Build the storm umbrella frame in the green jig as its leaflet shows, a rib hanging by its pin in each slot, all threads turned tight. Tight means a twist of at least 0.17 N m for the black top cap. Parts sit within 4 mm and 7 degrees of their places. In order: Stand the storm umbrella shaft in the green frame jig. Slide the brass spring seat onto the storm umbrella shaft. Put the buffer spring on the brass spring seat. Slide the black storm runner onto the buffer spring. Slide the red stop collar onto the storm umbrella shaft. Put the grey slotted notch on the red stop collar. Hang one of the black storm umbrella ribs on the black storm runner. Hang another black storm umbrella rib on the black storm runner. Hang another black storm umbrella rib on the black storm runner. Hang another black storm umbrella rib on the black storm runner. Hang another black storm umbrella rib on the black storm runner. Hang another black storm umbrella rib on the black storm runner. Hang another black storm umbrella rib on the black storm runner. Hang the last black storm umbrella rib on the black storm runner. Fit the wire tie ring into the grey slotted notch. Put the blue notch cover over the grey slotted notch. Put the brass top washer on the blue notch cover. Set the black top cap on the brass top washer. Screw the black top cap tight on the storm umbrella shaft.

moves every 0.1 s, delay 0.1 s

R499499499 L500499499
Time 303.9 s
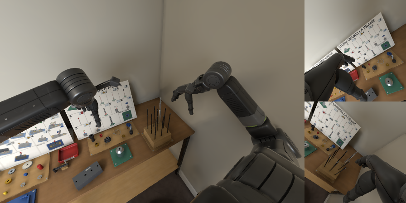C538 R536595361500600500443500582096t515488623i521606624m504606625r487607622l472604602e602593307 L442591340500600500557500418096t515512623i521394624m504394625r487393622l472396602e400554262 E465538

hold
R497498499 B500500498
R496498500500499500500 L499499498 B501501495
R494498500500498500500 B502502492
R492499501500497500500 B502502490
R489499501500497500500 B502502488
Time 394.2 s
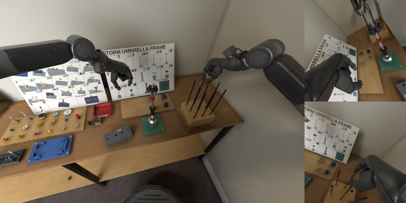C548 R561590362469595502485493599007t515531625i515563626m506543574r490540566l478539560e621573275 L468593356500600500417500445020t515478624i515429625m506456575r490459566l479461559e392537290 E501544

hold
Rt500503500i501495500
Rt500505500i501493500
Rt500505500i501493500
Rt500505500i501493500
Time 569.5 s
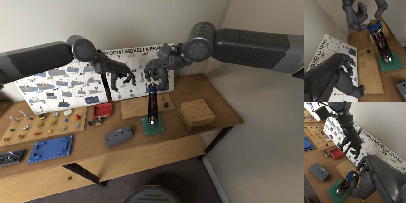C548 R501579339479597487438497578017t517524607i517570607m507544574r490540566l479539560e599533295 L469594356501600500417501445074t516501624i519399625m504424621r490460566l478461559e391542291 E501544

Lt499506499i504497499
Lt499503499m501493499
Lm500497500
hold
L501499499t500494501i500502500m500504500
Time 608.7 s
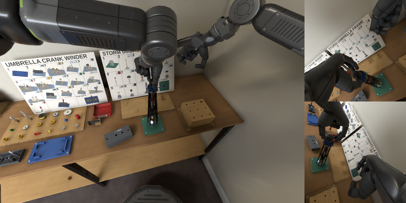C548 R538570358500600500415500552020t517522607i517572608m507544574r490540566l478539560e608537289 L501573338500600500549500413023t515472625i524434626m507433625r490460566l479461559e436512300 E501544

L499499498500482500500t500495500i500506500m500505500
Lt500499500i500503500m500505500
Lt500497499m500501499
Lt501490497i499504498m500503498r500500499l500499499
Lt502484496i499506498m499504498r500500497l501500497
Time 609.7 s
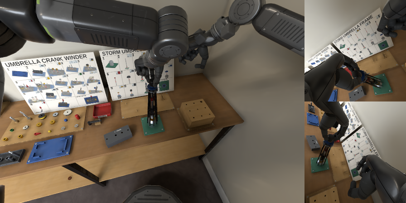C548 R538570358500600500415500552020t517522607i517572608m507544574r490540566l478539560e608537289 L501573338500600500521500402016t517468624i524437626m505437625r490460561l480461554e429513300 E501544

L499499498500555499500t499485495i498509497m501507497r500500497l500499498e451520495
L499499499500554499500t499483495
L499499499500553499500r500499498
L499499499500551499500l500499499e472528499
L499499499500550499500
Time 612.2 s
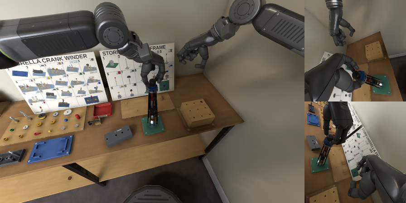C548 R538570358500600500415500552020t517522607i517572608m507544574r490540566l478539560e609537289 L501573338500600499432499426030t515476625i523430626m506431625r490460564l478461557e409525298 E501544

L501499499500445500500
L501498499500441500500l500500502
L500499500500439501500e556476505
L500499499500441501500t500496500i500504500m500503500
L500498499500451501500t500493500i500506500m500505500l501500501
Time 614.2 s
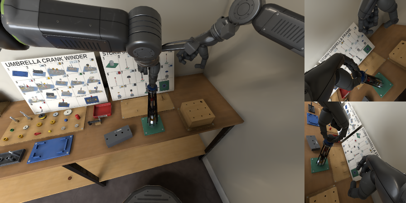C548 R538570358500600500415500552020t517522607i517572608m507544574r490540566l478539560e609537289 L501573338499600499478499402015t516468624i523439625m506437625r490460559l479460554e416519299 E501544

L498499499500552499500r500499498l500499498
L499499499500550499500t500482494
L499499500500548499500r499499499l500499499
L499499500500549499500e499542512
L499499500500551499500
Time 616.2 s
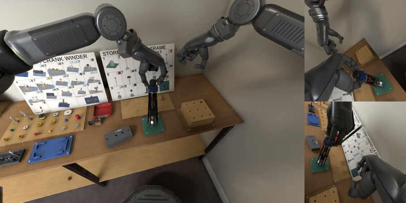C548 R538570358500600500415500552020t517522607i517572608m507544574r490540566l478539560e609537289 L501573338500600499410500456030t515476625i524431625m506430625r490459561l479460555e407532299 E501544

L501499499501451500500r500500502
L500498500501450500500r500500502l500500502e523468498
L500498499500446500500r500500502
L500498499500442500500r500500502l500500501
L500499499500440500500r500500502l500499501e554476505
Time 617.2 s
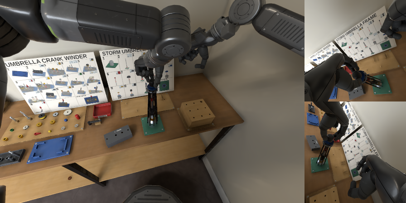C548 R538570358500600500415500552020t517522607i517572608m507544574r490540566l478539560e608537289 L501573338500600500559500419021t515471625i524436625m506435626r490460566l479461559e440511300 E501544

L498499498t500499500i500506500m500501500
Lt501493498i499503499m500503499
Lt501486495i499504498m500505497r500500497l500500498
Lt501485495l501500497
Lt501487496i499505498m500506497r500500497
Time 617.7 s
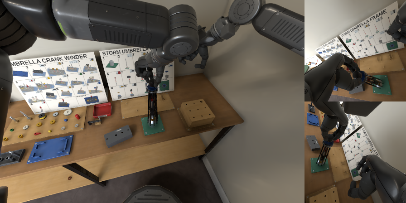C548 R538570358500600500415500552020t517522607i517572608m507544574r490540566l478539560e608537289 L501573338500600500562500422017t515469624i524437626m506436625r490460564l478461558e441511300 E501544

L499499499500503500500t501489497i499506498r500500497l501499498
L499499499500515499500r500500497l500500498
L499499499500529499500l500500498
L498499499500542500500r500500497l500500498
L498499498500550500500e453512497
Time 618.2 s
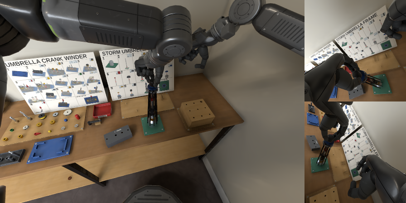C548 R538570358500600500415500552020t517522607i517572608m507544574r490540566l478539560e608537289 L501573338500600500539500408017t516469624i524437625m506437625r490460560l479460555e431512300 E501544

L498499498500554500500t499488496i499506498r500499497l500499498
L499499498500554499500t499486496i499507498m499507498l500499498
L499499499500554499500t500484495i498508498e459526496
L499498499500553499500m500508497r499499499l500499498
L499498499500550499500t500484495
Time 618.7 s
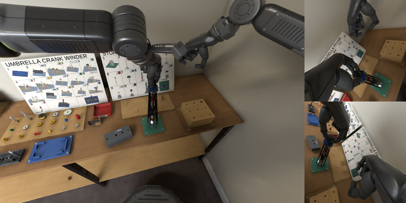C548 R538570358500600500415500552020t517522607i517572608m507544574r490540566l478539560e609537289 L501573338499600500451499413016t516468624i524438625m506437625r490459557l478459552e410523298 E501544

L499499499500548499500r499499499
L500499500500549499500e496538510
L499499500500551500500
L499499499500552500500
L500499499500553500500
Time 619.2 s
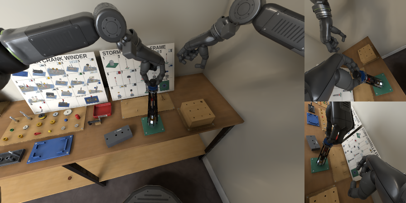C548 R538570358500600500415500552020t517522607i517572608m507544574r490540566l478539560e609537289 L501573338500600500402499480016t516469624i524438625m506437625r490458556l478458551e410540303 E501544

L500498499500553499500
L500498499500550499500t498485495m500507497r500499500
L500498498500541500500t499492498i500504499m500503499
L500498498501528500500t499500500i500499500m500499500r500501500
L500498498501508500500t500501500r500501500
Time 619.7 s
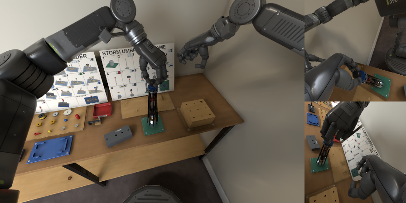C549 R538570357500600500415500552020t517522607i517572608m507544574r490540566l478539560e609537288 L501573338501600499418501557017t517469624i524437626m506437625r490457556l478458551e426546309 E501544

L499499498501488501500t499502500i500498500m500498500e488496496
L498499499500467501500t499502500i500498500m500498500
L498499499500451501500t499503500i500497500m500497500
L499499499500444500500t499504500i500496500m500495500r500501502l500501501e458486482
L499499499501445500500m500497500r500501506l501502505e466474481
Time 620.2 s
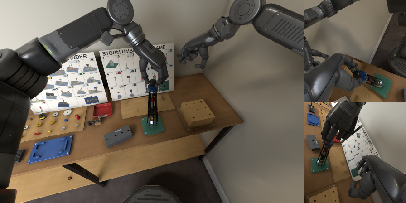C548 R538570357500600500415500552020t517522607i517572608m507544574r490540566l478539560e609537289 L501573338499600500401499517024t517473625i524434626m506433625r490458556l478458551e413542304 E501544

L500499499501446499500t499502500m500498500r500501505l500502504
L500499498500449499500t499501500i500499500l501501506e488466485
L501498498500451499500r500500502
L500498499500451500500r500500502l501500504
L500499499500449500500r500500502l500500502
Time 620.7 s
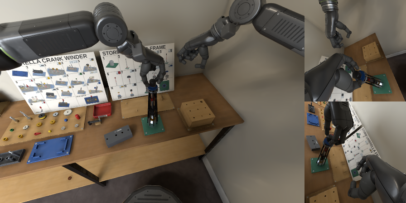C548 R538570358500600500415500552020t517522607i517572608m507544574r490540566l478539560e609537289 L501573338500600499425500434029t515475625i524431626m506431625r490460562l479461558e408526298 E501544

L500499500500447500500r500500502e531470501
L501499499500444500500r500500502l500500501
L501499499500441500500r500500502e551472504
L500498499501439501500
L499498499500444501500t500494500i500506500m500505500
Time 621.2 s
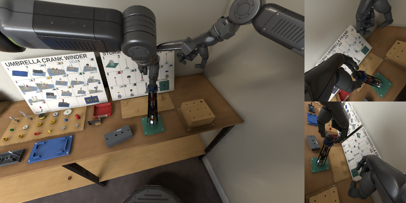C548 R538570358500600500415500552020t517522607i517572608m507544574r490540566l478539560e609537289 L501573338501600499510499401030t515476625i524431626m506431625r490460565l478461560e428513299 E501544

L500499498500455501500
L499499499500469501500t500494500i500506500m500505500e531498502
L499500499500485501500t500495500i500506500m500505500
L498499498t500500499i500506500m500501500
Lt500497499i500502499m500501499
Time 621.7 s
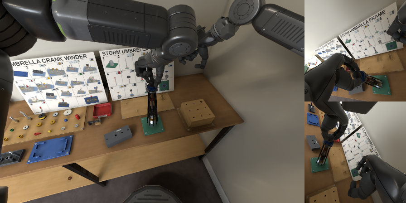C548 R538570358500600500415500552020t517522607i517572608m507544574r490540566l478539560e608537289 L501573338500600500562500422018t515471625i524438626m506436626r490460566l478461560e440511300 E501544

Lt501489497i499503498m500503498r500500499l501500499
Lt501482495i498505497m500507497r500500497l501500497
Lt501486496m500506498
Lt501486496i499507498m500507498r500500497
Lt502480493i499511497m499510496r500500497l500500498
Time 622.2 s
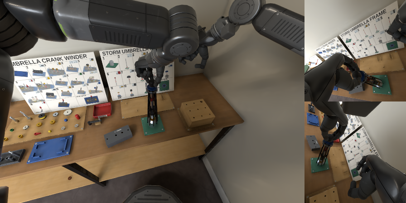C548 R538570358500600500415500552020t517522607i517572608m507544574r490540566l478539560e608537289 L501573338500600500562500422016t515469624i523438625m506436625r490460563l479461557e441511300 E501544

L499499499500501500500t502477492m499511496l501500498
L499499499500510500500t502476491i498512496m499512495r500500497l501499498
L499499499500522499500r500499497l500499498
L498499499499532499500l500500498e470503498
L498499499500538500500t501475490i497513495m500512495r500499497l500500498
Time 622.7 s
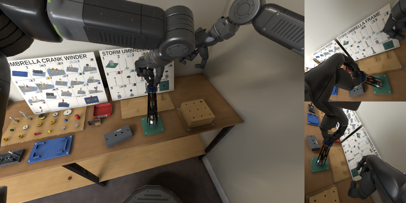C548 R538570358500600500415500552020t517522607i517572608m507544574r490540566l478539560e608537289 L501573338500600500546500411014t517468624i524439625m505437625r490459559l479460554e434512300 E501544

L499499498500540500500t500472489i497514495m500513495l500499498
L499499498500540499500t499471487i497515494m500513494r500499498e462513497
L499499499500534499500t498471488l500499499
L499499499500527499500t497471488r499499499l500499499
L499498499500522500500t496472488m501513494r499498499
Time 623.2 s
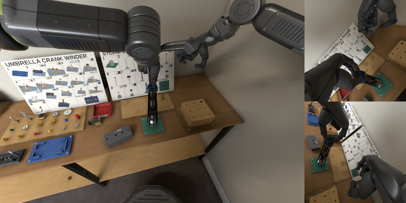C548 R538570358500600500415500552020t517522607i517572608m507544574r490540566l478539560e609537289 L501573338500600500486500401013t520467624i524439625m505438625r490458556l478459552e418517299 E501544

L499498499500520500500
L499498499500521499500
L499499499500521499500t494472488e485510498
L499499499500521499500
L499499499500520500500
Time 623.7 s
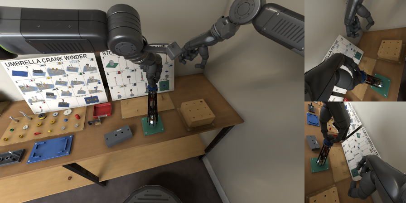C548 R538570358500600500415500552020t517522607i517572608m507544574r490540566l478539560e609537289 L501573338500600500452500412013t520467624i524439625m506438625r490457556l478458551e411522298 E501544

L499499499500516499500
L500498499500511499500t493472488
L500498499500508500500
L500499499500507500500t492472488
L500499499500507500500
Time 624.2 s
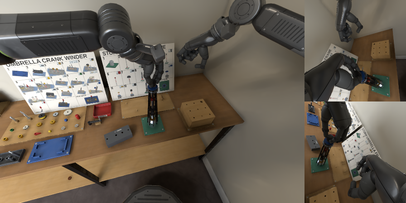C548 R538570358500600500415500552020t517522607i517572608m507544574r490540566l478539560e609537289 L501573338500600500434500424013t520467624i524439625m506438625r490457556l478458551e408526298 E501544

L500499499500499500500t491472488
hold
Lt490472487
hold
hold
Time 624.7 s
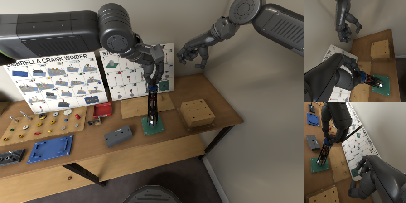C548 R538570358500600500415500552020t517522607i517572608m507544574r490540566l478539560e609537289 L501573338500600500435500424014t519468624i524440625m506438625r490457556l478458551e409526298 E501544

L499499499500497500500
L499499499500493500500
L499499499500488500500
L499499499500485500500t491471487i497513495
L499499500500483500500
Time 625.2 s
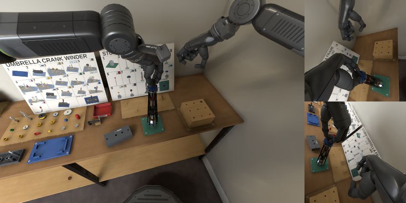C548 R538570358500600500415500552020t517522607i517572608m507544574r490540566l478539560e608537289 L501573338500600500447500415014t515467624i524440625m506437625r490457556l478458551e410523298 E501544

L499499500500482500500
L499499500500482500500e512488500
L498499500500482500500t496473488m500516493
L498498500500482500500
L498498499500482500500t500473489i498512496
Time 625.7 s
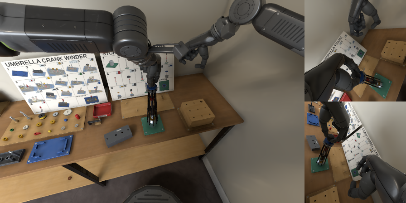C548 R538570358500600500415500552020t517522607i517572608m507544574r490540566l478539560e608537289 L501573338500600500479500402014t509467623i523441625m508435625r490457556l478458551e417518298 E501544

L498498499500482500500
L499498498500483500500t503472489i498510496
L499498498500486500500
L499498498500489501500t504478493i499507498m498513495
Lt502493498i500502499m499505498
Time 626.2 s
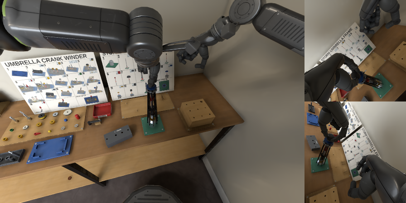C549 R538570357500600500415500552020t517522607i517572608m507544574r490540566l478539560e608537289 L501573338500600501503501400013t506467623i523443624m508435625r490457556l478458551e423515299 E501544

L498498498500498500500t501501500i500499500m499500500
Lt502501500i500498500m500499500
Lt501502500i500497500m500499500
Lt501502500i500497500m501498500
Lt502506500i500493500m500495499r500501501l500501501
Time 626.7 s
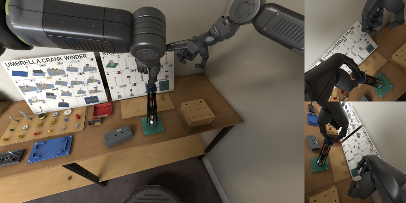C548 R538570357500600500415500552020t517522607i517572608m507544574r490540566l478539560e608537289 L501573338500600501505501400019t507470623i524439625m508432626r490457556l478458551e424515299 E501544

Lt504508500i500488500m499492499r500501502l500500503
Lt505507501i500489501m498494500r500502506l500501504
Lt505504501i500494501m499499501r500501504l501502506
Li500499501m499503501r500502506
L499496499t502500500i500501500m500503500r500501505l501501502
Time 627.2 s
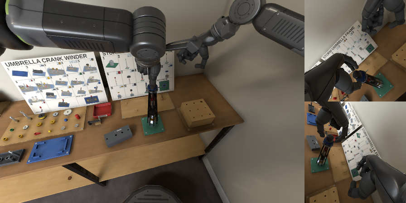C548 R538570358500600500415500552020t517522607i517572608m507544574r490540566l478539560e608537289 L501573338500600501505501400035t514478624i524428626m507428626r490460563l478461558e424515299 E501544

L499493499l500500502
L497487498e498492495
L493483497t501500500r500500501
L485481494l501500501
L477482491
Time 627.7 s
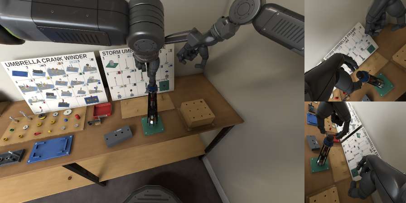C548 R538570358500600500415500552020t517522607i517572608m507544574r490540566l478539560e608537289 L498567337500600501505501400034t515478624i524429625m507428625r490460566l478460559e421512297 E501544

L467485488
L461488486
L460490486
L466492488e470501482
L475494491
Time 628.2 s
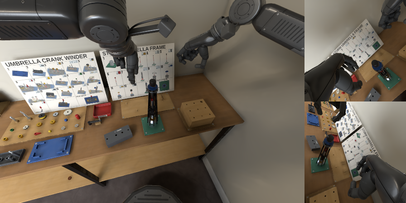C548 R538570358500600500415500552020t517522607i517572608m507544574r490540566l478539560e609537289 L482561331500600501505501400034t515478624i524429625m507428625r490460566l479460559e405512289 E501544

L484496493
hold
L498498498
hold
hold
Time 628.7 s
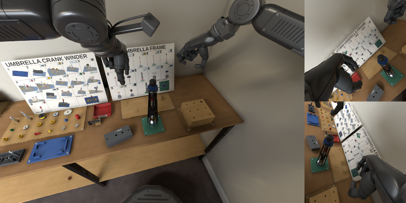C548 R538570358500600500415500552020t517522607i517572608m507544574r490540566l478539560e609537289 L477560330500600501505501400034t515478624i524429625m507428625r490460566l479460559e401513286 E501544

hold
hold
hold
hold
hold
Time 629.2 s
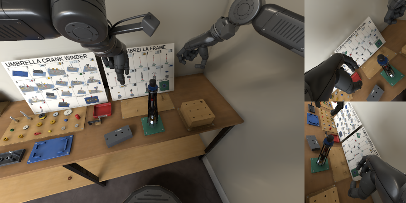C548 R538570358500600500415500552020t517522607i517572608m507544574r490540566l478539560e609537289 L477560330500600501505501400034t515478624i524429625m507428625r490460566l479460559e401513286 E501544

done
